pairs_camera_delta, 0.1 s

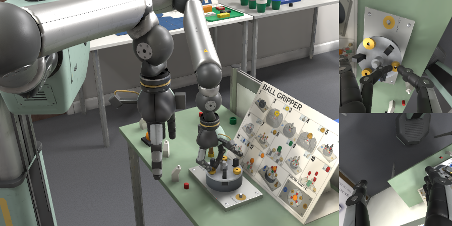R -20 79 934, 4 89 46, 5 -47 88, 126, tips 0 -75 145, 23 74 147, 0 74 147, -23 74 147. L 135 168 1407, 9 88 47, -81 34 -48, 9, tips 0 13 143, 23 -101 130, 0 -14 146, -23 -103 129. Base. Camera 897, -4 -89 -46

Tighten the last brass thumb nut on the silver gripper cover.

R: position x=+2 y=+1 z=+0 rotation rx=-0.1 ry=+0.0 rz=+0.1 index index_x=+0 index_y=+0 index_z=+0 | L: position x=-2 y=+0 z=+4 rotation rx=+1.6 ry=+10.0 rz=+5.8 grip=+7 thumb thumb_x=+0 thumb_y=+11 thumb_z=+6 index index_x=+0 index_y=-1 index_z=-2 middle middle_x=+0 middle_y=+5 middle_z=-1 ring ring_x=+0 ring_y=+0 ring_z=+0 | base forward=+0 left=+0 turn_left=+0.0
